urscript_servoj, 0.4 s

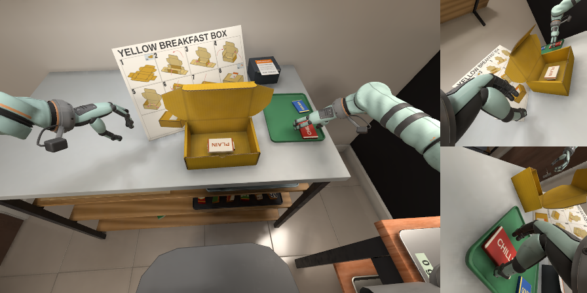R joints 45 62 -43 67 133 -71 -81, 550 -361 885, 34 0 -94, 2 100 0, 70, tips 13 -2 104, 17 81 106, 3 81 106. L joints 129 85 -146 126 36 -1 78, 438 217 1038, 6 -28 -96, -81 55 -21, 28, tips 13 -19 105, 18 -60 105, 3 -60 105. Torso joints 285. Base. Camera 112 -6 1404, 58 -4 -81, -7 -100 1
servoj([0.7833, 1.0878, -0.7567, 1.1693, 2.3291, -1.2407, -1.4184]) # right
rq_move(34) # right
set_thumb([0.013, -0.002, 0.104]) # right
set_index([0.017, 0.081, 0.106]) # right
set_middle([0.003, 0.081, 0.106]) # right
servoj([2.2473, 1.4892, -2.5396, 2.1944, 0.6357, -0.0157, 1.3647]) # left
rq_move(167) # left
set_thumb([0.013, -0.019, 0.105]) # left
set_index([0.018, -0.060, 0.105]) # left
set_middle([0.003, -0.060, 0.105]) # left
set_torso([0.285])
set_base([0.000, 0.000, 0.0000])

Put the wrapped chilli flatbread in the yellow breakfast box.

servoj([0.7835, 1.0828, -0.7546, 1.1561, 2.3324, -1.2466, -1.4264]) # right
rq_move(30) # right
set_thumb([0.013, -0.003, 0.104]) # right
set_index([0.017, 0.080, 0.106]) # right
rq_move(168) # left
set_thumb([0.012, -0.020, 0.104]) # left
set_middle([0.003, -0.060, 0.106]) # left
set_base([0.000, 0.000, -0.0001])
